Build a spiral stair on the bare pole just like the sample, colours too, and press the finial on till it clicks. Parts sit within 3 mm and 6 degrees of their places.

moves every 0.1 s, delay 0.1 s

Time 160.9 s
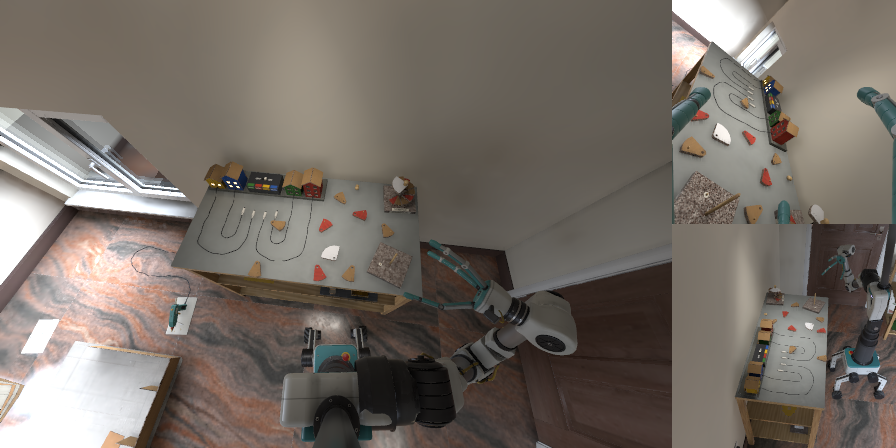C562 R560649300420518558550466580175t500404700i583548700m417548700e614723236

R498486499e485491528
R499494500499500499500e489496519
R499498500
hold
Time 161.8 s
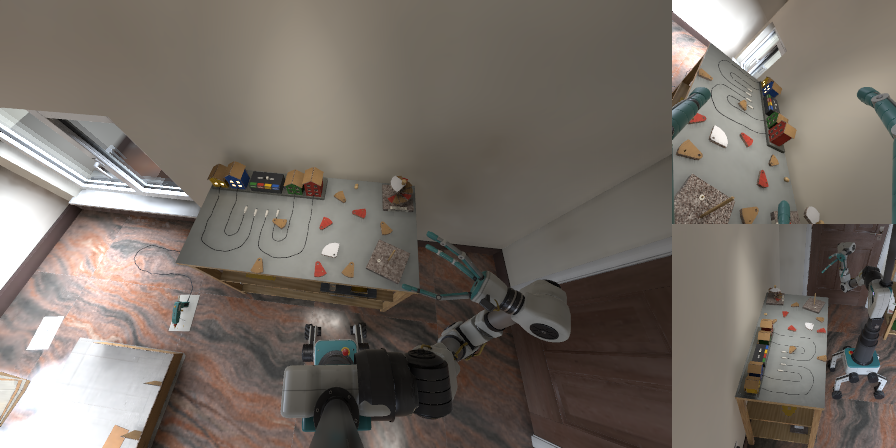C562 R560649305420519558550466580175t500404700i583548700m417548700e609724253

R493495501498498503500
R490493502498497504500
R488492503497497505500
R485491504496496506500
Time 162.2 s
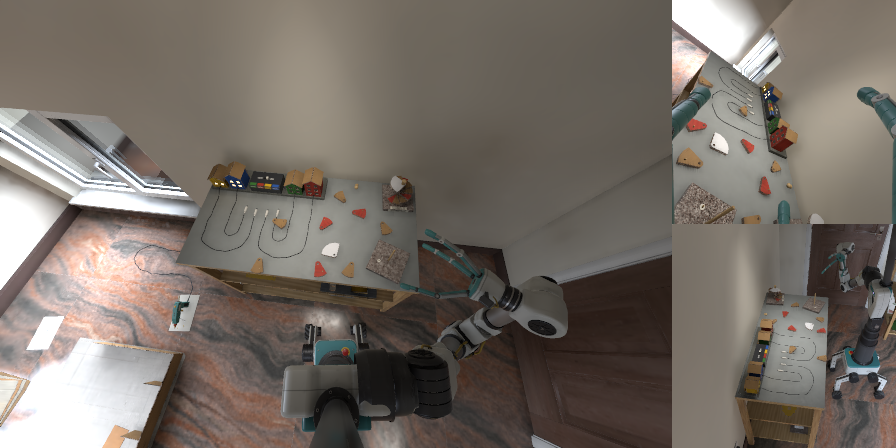C562 R558648305418517555549470582175t500404700i583548700m417548700e609723254

R483490505495496507500
R480488505494495508500
R478487506493494509500
R476486506491494509500
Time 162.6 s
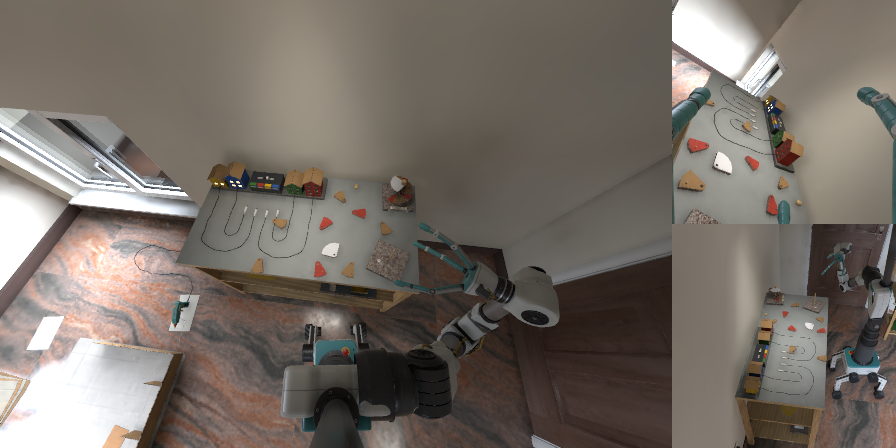C562 R552644307414513550547480586175t500404700i583548700m417548700e609723256

R474485506490493510500
R472485506489493511500e501496507
R470485506487492512500e500497507
R468485506486491513500e499496508
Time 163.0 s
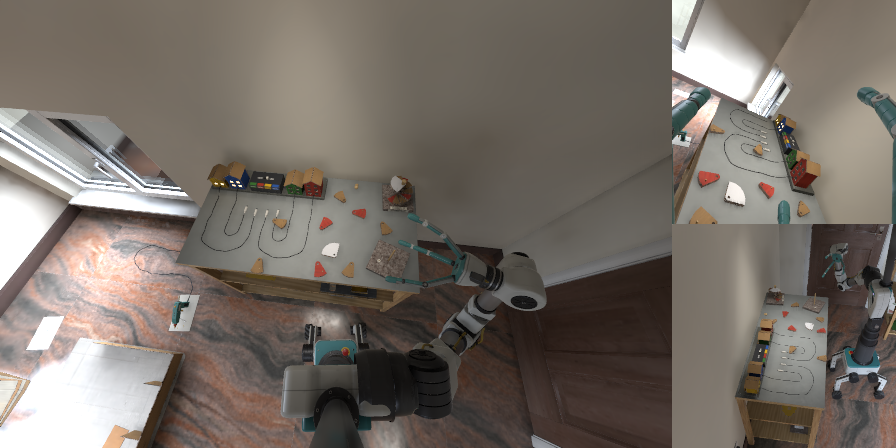C562 R542639309409508541541497591175t500404700i583548700m417548700e610720260

R466484506484491513500e499496510
R464485506482490513500e499496511
R463485506480490513500e499495511
R461487506478490513500e499495511
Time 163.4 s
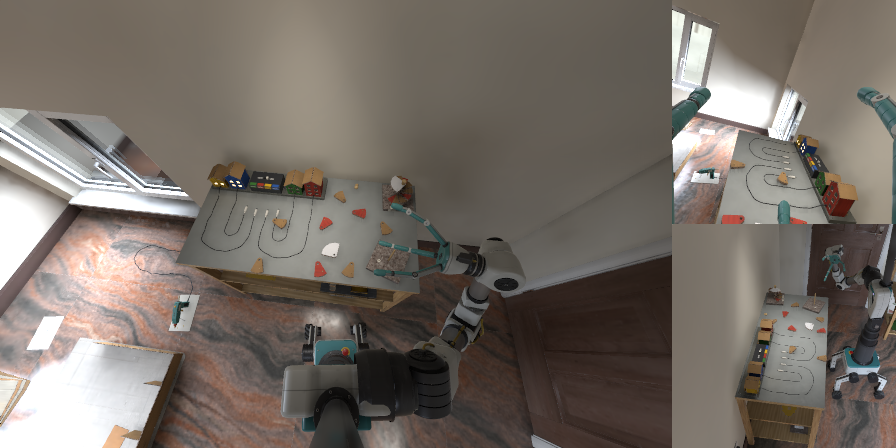C562 R530634311404501529528521594175t500404700i583548700m417548700e611718264

R460488506476490513500e499495511
R459490506474489513500e500495511
R458491507472489512500e500494511
R457494508470490512500e500493510
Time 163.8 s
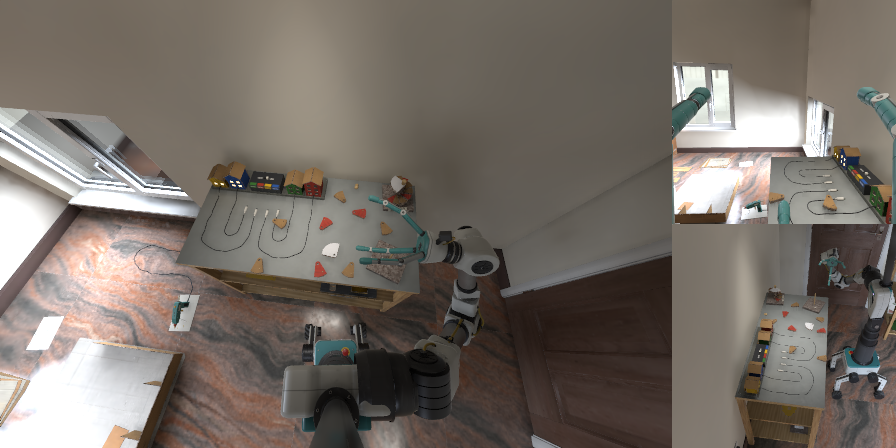C562 R517629313402492517511552585175t500404700i583548700m417548700e611715268

R457496508468490511500e500493509
R456501509465490510500e500494509
R456505511463491510500e501493508
R456510512462492509500e502492508
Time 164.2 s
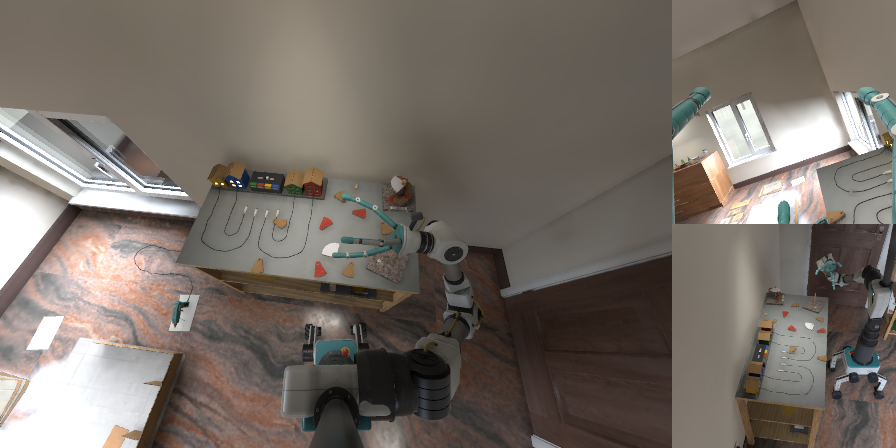C562 R502628316402484509492581557175t500404700i583548700m417548700e612711273

R456514513461492508500e503492507
R457519515459493507500e503491508
R457523516458495507500e503490507
R459525518459498507500e503490507
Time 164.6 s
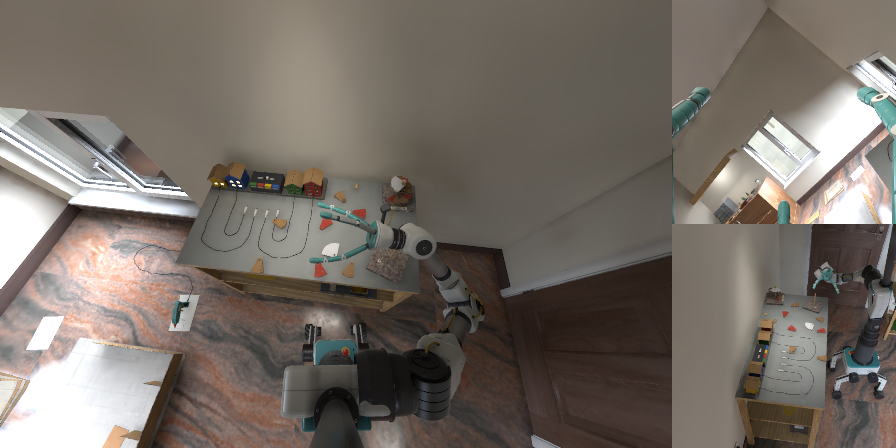C562 R487633321403479508479597511175t500404700i583548700m417548700e612708277

R463524522462501509500e503489508
R467522526465505510500e502488510
R473521531469510511500e502487511
R480519533473514510500e501486511
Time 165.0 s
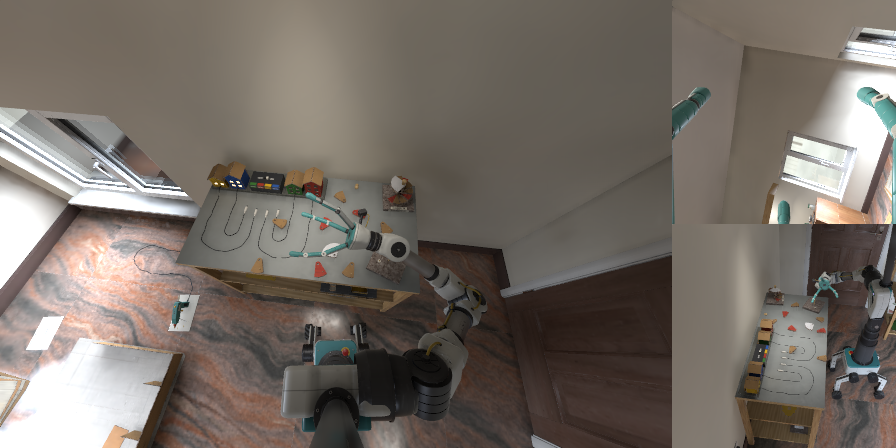C562 R474641330406474520468589467175t500404700i583548700m417548700e613704281

R488521534477517509500e501486511
R495523535479520508500e500486511
R501527536481522507500e500486512
R506530534482523505500e499485513
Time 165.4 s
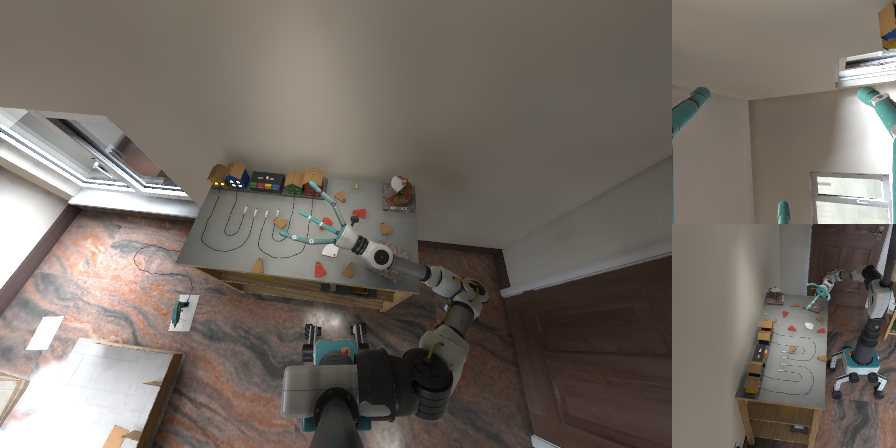C562 R471649345416472546450572452175t500404700i583548700m417548700e612699286

R510532532482523504500e496485515
R510532529480522504500e492484519
R504530525478520505500e484483527
R491525517476517505500e471479537
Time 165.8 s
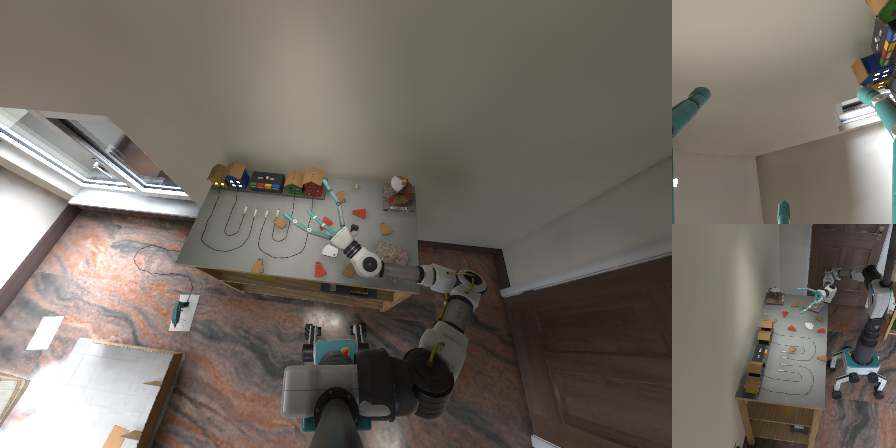C562 R476661358433482572433557453175t500404700i583548700m417548700e611694291

R472518507473513505500e456474548
R455512494472508504500e443468553
R443509481474504502500e436462553
R440510470476501497500e433459547
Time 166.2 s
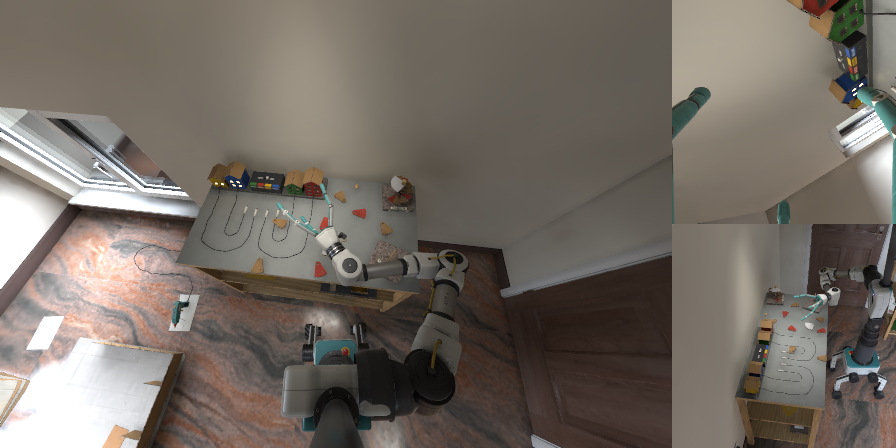C562 R466670361444502583423536447175t500404700i583548700m417548700e597686307

R444513463478500493500e432454539
R453517460480501488500e435451531
R467522464482503483500e442449523
R482524473484505481500e453453515
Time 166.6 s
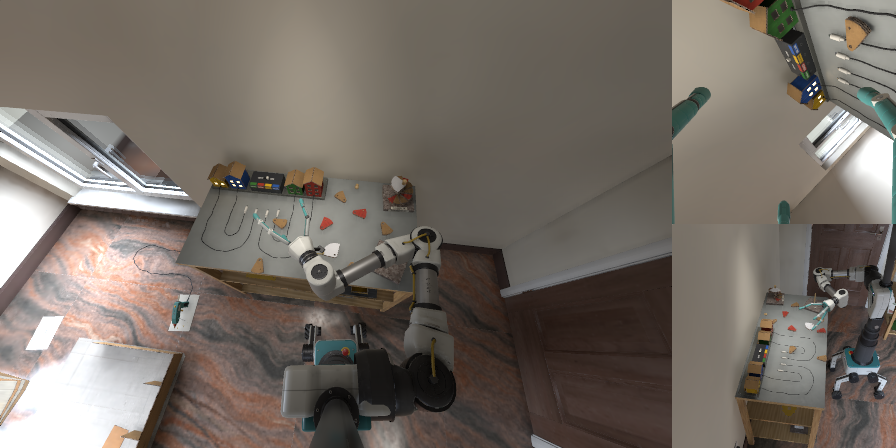C562 R449677349447528580425528440175t500404700i583548700m417548700e573671322

R497523484484507480500e467459509
R508521493484508481500e480465505
R517517500484508482500e491470502
R522515503483508483500e498475500
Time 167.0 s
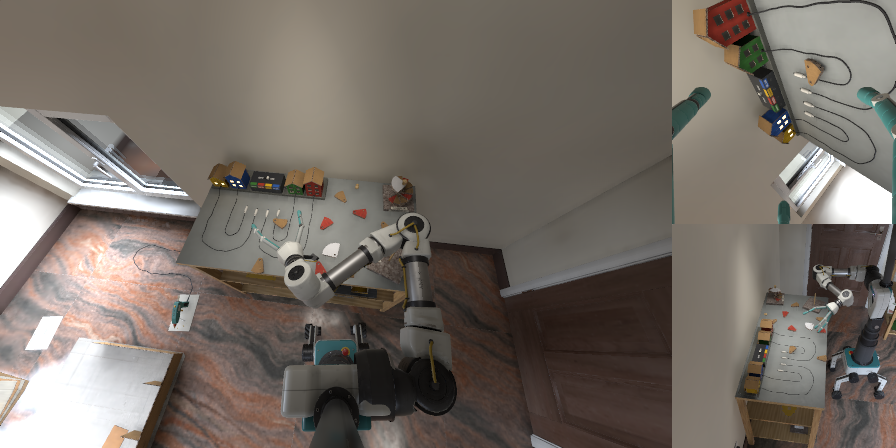C562 R449687344463553576427534440175t500404700i583548700m417548700e559656326

R525511503482508485500e504479499
R526508501482508487500e508482499
R526506499482507489500e511484498
R525504496481506491500e513487498
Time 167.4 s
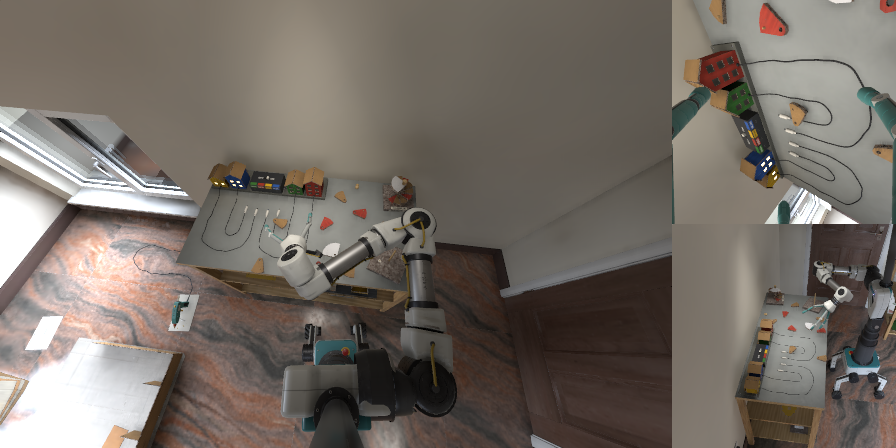C562 R459692344480573565427534440175t500404700i583548700m417548700e559648326

R523501492481505492500e511486497
R522499488482504493500e511487497
R520496486482503493500e510487497
R518494484483502494500e510488497
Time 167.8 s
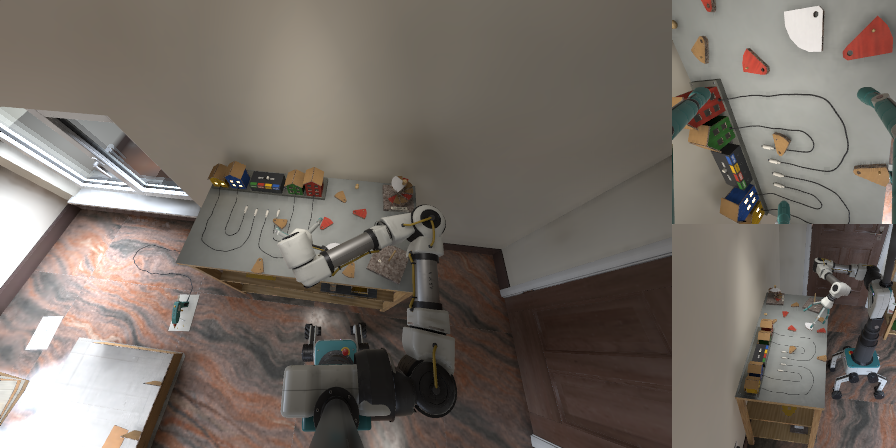C562 R469694340491587548427527437175t500404700i583548700m417548700e563643325

R516493482483502495500e510489497
R514492481484501496500
R513490480485501497500
R512489480487500498500e510493497
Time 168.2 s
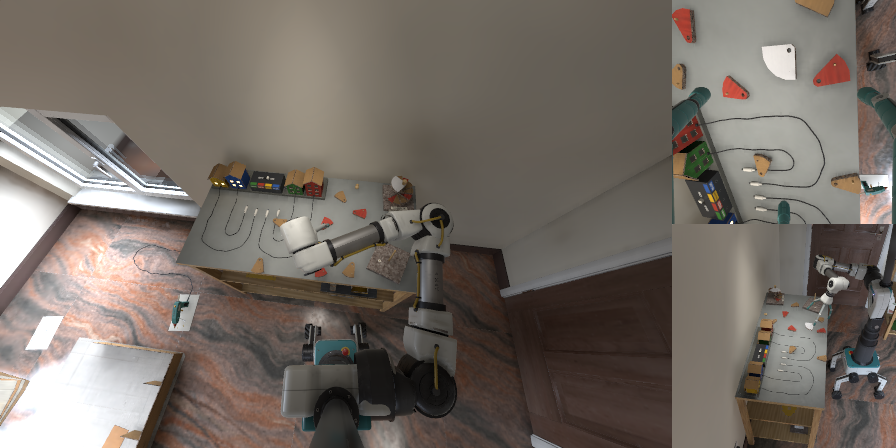C562 R475693333497595530427518434175t500404700i583548700m417548700e566639325

R511489481488500498500e509492497
R509489481488499498500e508491497
R508489482489499498500
R507490483490499499500
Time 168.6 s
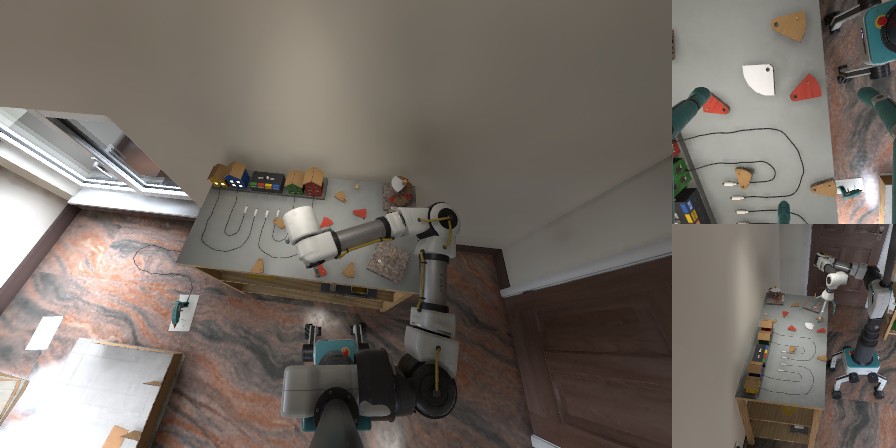C562 R479689325499599515427510432175t500404700i583548700m417548700e569636323

R506490485491499499500
R505491486492499499500
R503492488494499499500
R502493490495500500500
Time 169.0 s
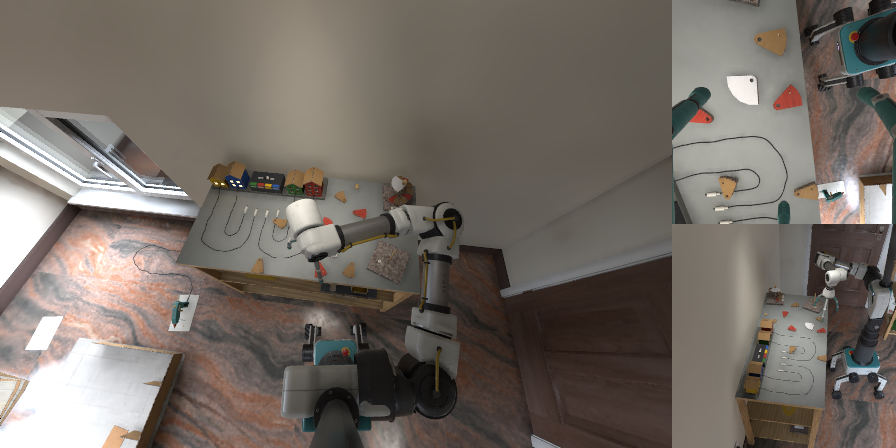C562 R482686319500600505428503430175t500404700i583548700m417548700e570634323

R502494492496500500500e503496498
R501496494
R500497496
hold
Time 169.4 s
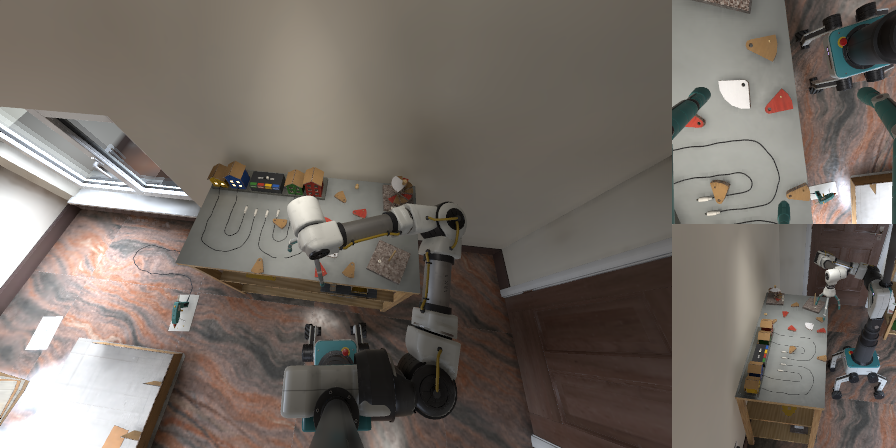C562 R482684317500600500429500430175t500404700i583548700m417548700e571633322

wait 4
R498499498
R498498498
hold
hold
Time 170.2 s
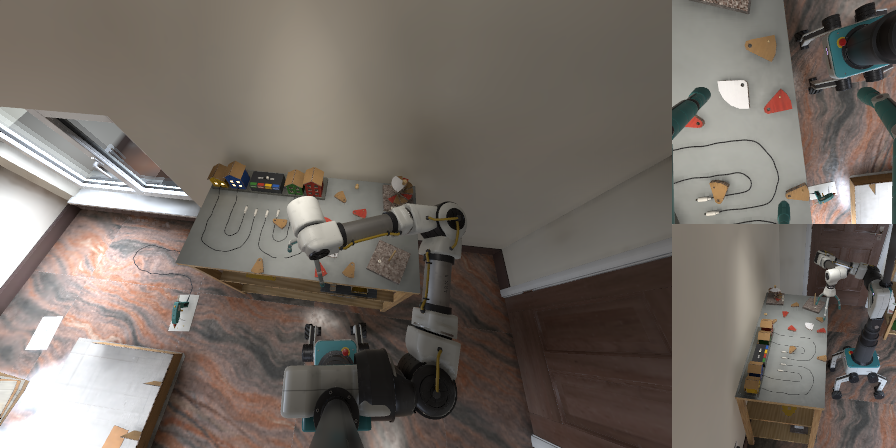C562 R482684316500600500429500430175t500404700i583548700m417548700e571633322

hold
R499501499500495500500t500502500i499499500m501499500e503496498
R499503499500491500500t500507500i494497500m506496500e505489496
R499506499500486500500t500512500i490494500m510494500
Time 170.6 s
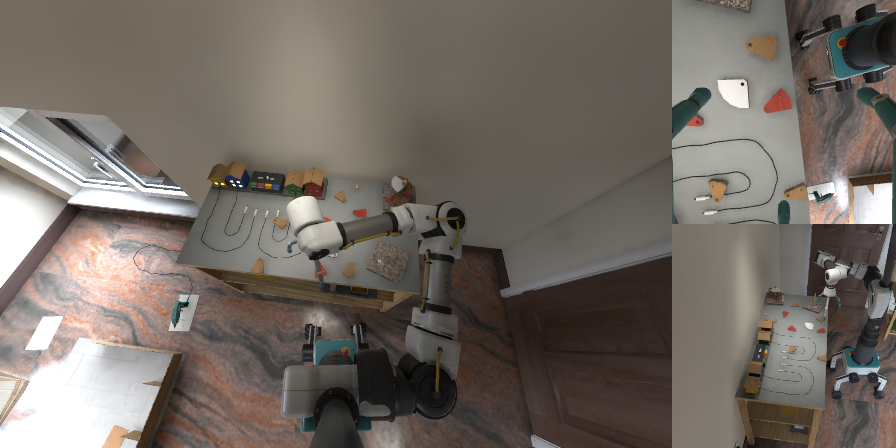C562 R482684316500600500431500428175t500406700i582547700m418547700e571632322

R499509499500482500500t500511500i490494500m510495500
R499512499500478500500t500511500i491495500m510495500
R499515499500475500500t500511500i490495500m510495500
R499518498500473500500t500511500i491495500m509494500
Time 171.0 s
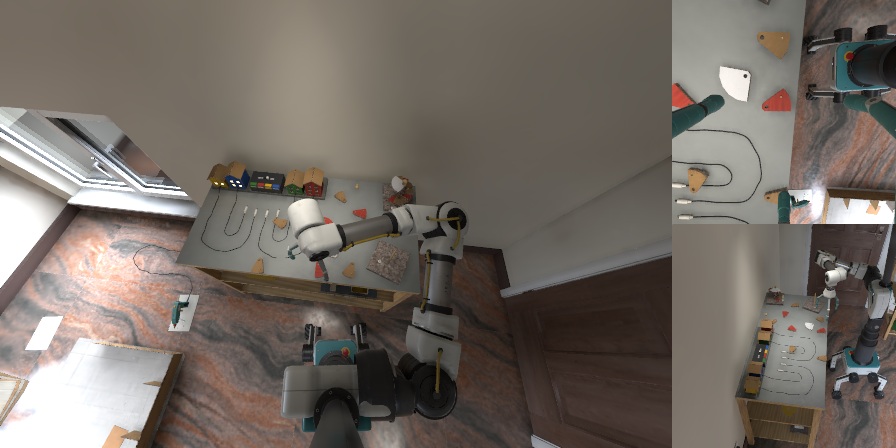C562 R482688316500600500449500414145t500422700i569540700m432539700e572632322

R499520499500472500500t500511500i491494500m509494500
R499521499500471500500t500511500i491494500m510494500
R499521499500471500500t500511500i490494500m510495500e502519502
R499520498500471500500t500511500i490495500m510495500e502516501
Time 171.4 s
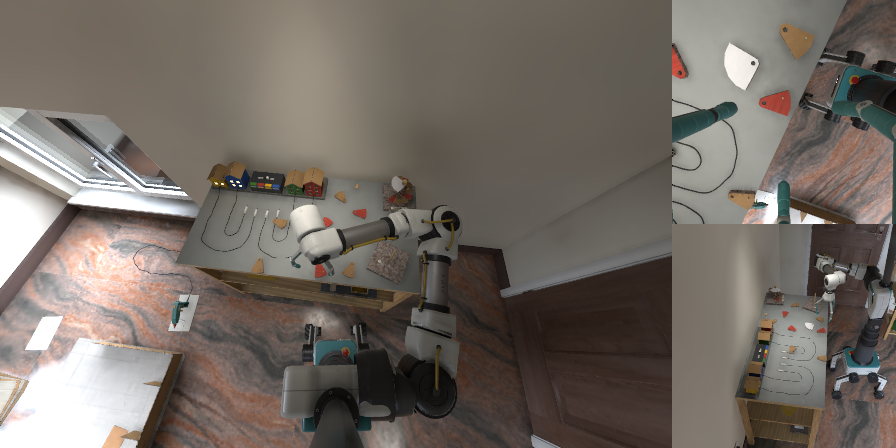C562 R482695316500600500481499402115t500437700i556532700m445532700e572639323

R499519499501471500500t500511500i490495500m510494500e504505499
R499518499501471500500t500511500i490494500m510494500e505501499
R499518499501471500500t500512500i490494500m510494500e504502499
R499519499500471500500t500512500i490494500m510494500
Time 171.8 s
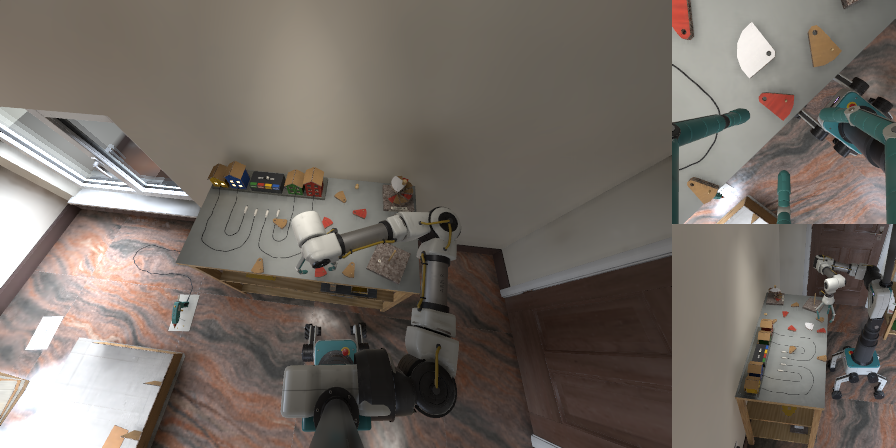C562 R482702316500600500517500401085t500452700i543525700m458524700e572642323

R499519499500471500500t500510500i490494500m510494500
R499521498500471500500t500510498i487492498m513492498
R499522499500471500500t500502500i499499500m501499500
R499522499500471500500t500504499i495497499m505497499
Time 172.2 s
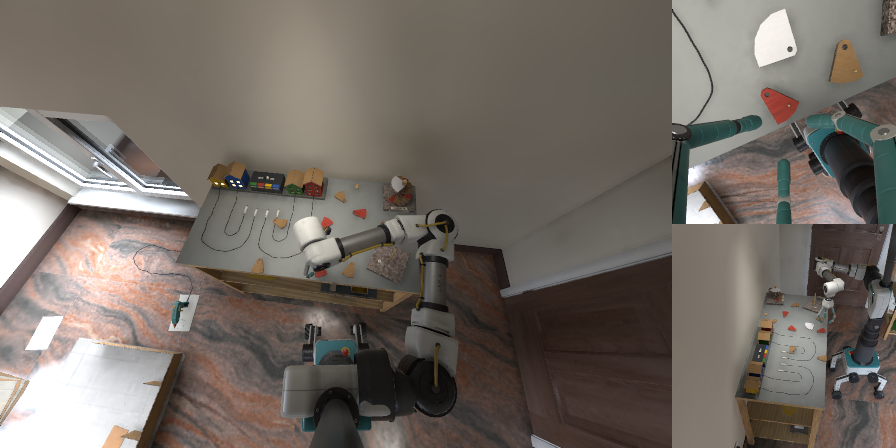C562 R482709316500600500550500413053t500467699i528516699m472516699e573647324

R499523499500471500500t500498501i502501501m498502501
R499523499501471500500
R499524499501472500500
R499523499500473500500i501501500
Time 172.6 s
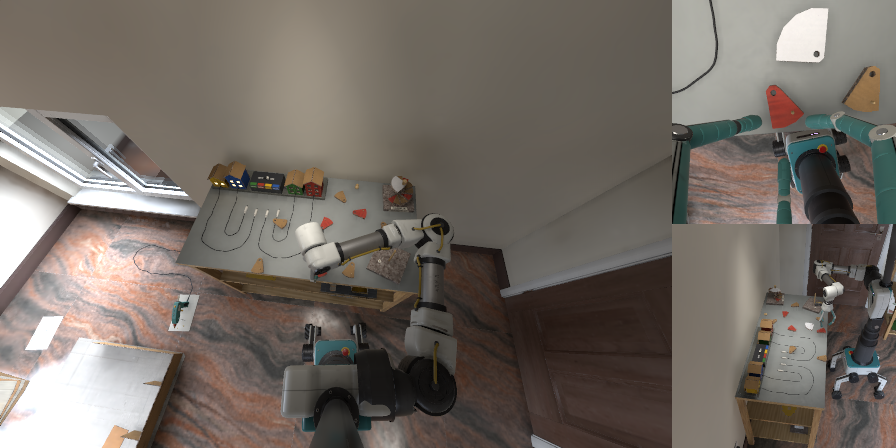C562 R482718316500600500577500437057t500465700i530517700m470517700e573653324

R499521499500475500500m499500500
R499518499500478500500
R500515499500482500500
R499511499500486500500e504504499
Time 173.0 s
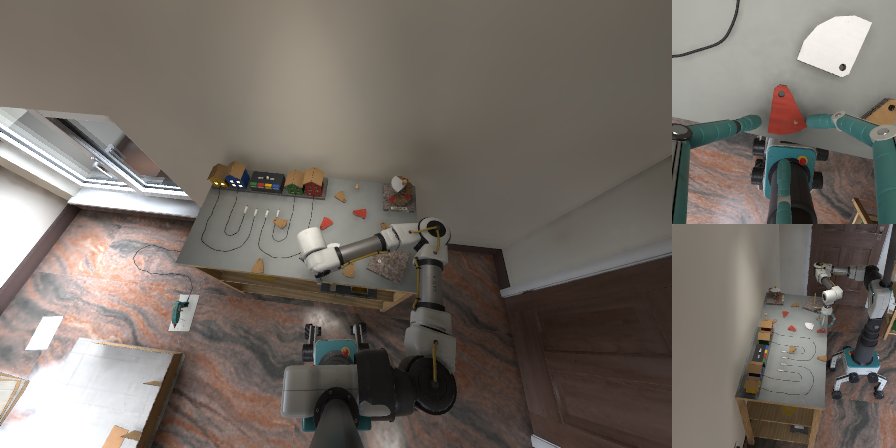C562 R482725316500600500593500462058t500465700i531518700m470518700e573658324

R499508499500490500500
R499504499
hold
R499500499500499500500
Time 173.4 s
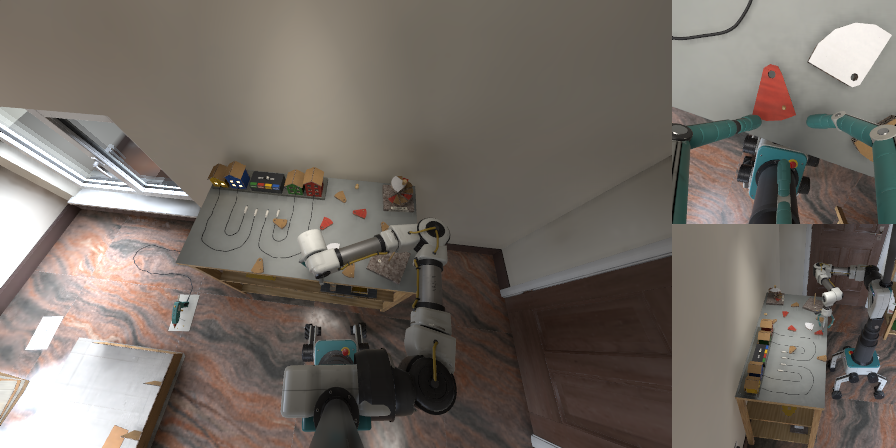C562 R482728317500600500596500473058t500465700i531518700m470518700e573660324

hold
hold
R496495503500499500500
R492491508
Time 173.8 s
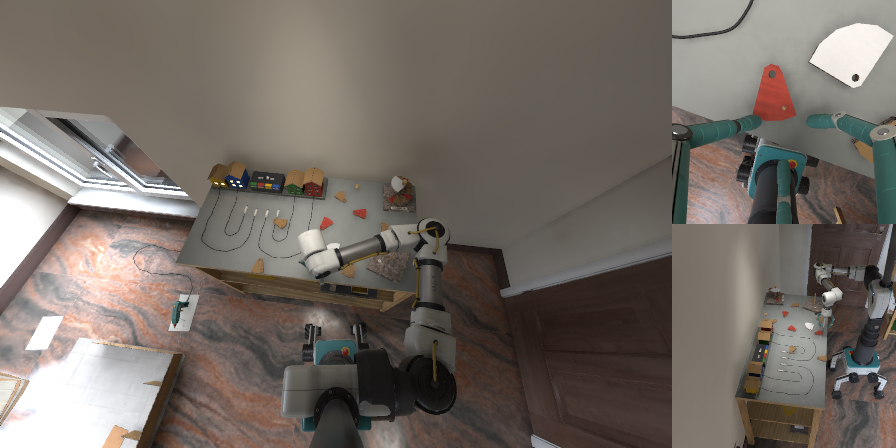C562 R482729316500600499596500474058t500465700i531518700m470518700e573660324

R487491514501498500500
R485494516501498500500
R488501512
R493505506500499500500
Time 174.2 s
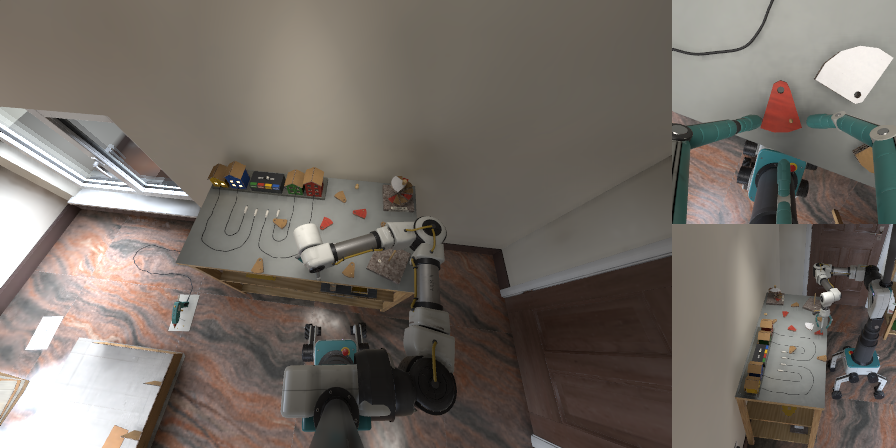C562 R478726321500600500597500476058t500465700i531518700m470518700e570658324

R497506502
hold
hold
hold
